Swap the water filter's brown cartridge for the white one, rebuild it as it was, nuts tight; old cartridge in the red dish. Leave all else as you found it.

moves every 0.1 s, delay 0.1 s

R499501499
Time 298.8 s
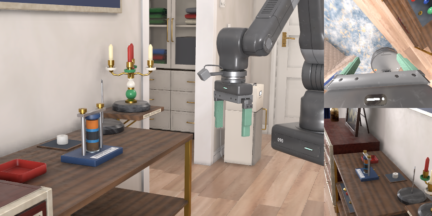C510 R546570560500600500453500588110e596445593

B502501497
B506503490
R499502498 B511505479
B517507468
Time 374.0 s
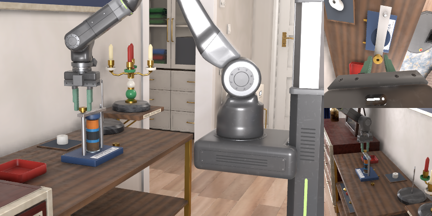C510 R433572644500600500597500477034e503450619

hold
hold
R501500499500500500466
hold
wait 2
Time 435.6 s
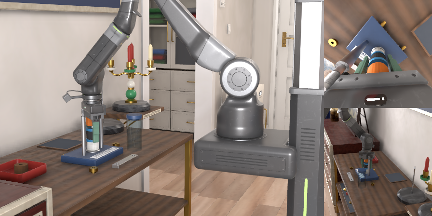C510 R438601657500600500456500590056e488464629

R501510500
R501512500
R501511499
R501508499
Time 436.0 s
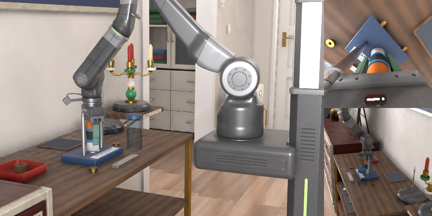C510 R438603657500600500456500590056e486466629

hold
hold
R502495500
R502482500
R501467499
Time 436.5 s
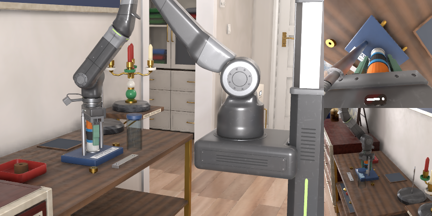C510 R438603657500600500456500590056e487465629

R501459499
R501457499
R502457500
R504455502
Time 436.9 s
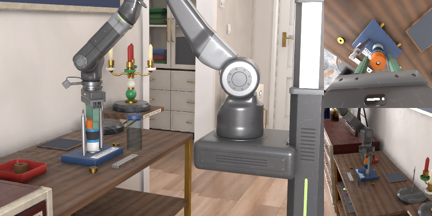C510 R438587657500600500456500590056e496456627

R508453506500500500518
R518458514
R528466521
R535479528
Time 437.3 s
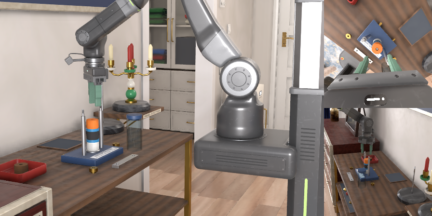C510 R441569659500600500456500590056e510447626

R539489531
R541499532
R541507531
R538514530
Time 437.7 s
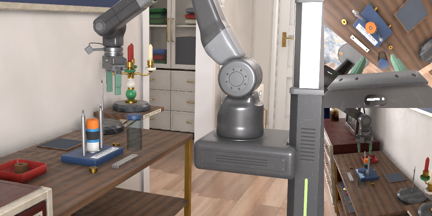C510 R456561671500600500456500590074e521442630

R535519527
R525522519
R514521510
R506516503
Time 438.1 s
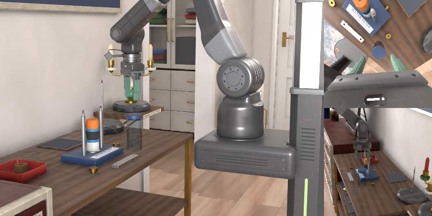C510 R472569684500600499456500590074e522443636

R503510500
R501504499
hold
hold
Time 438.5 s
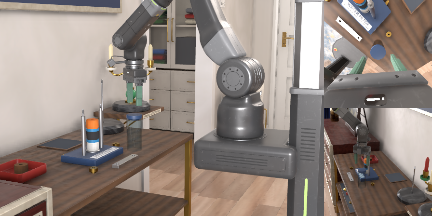C510 R473573685500600500456500590074e520444639

R502513500
R503527500
R502536500
R502536500
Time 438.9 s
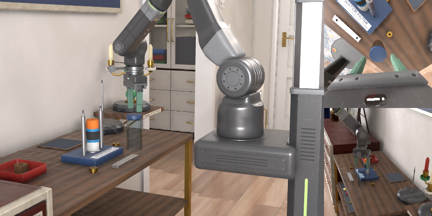C510 R473581686500600500456500590074e517446641

R502528499
R501518499
R501509499
hold
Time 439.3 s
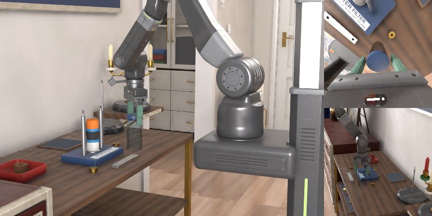C510 R473591686500600500456500590074e509452645

hold
hold
R501500499500500500479
hold
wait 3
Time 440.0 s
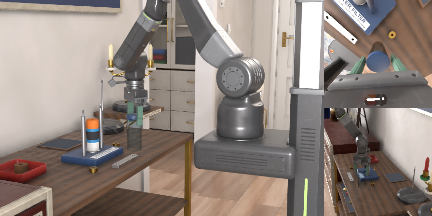C510 R474591686500600500456500590063e509453646

hold
hold
R501500500500500500493
R501500500500500500504
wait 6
R500487499
R499472498
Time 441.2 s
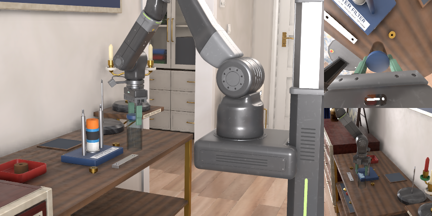C510 R474591686500600500456500590057e509453646

R497458495
R493451493
R489448490
R485449487
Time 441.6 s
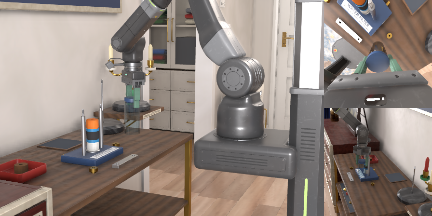C510 R471572684500600500456500590057e518445639

R482451483
R479453481
R475456479
R473459477
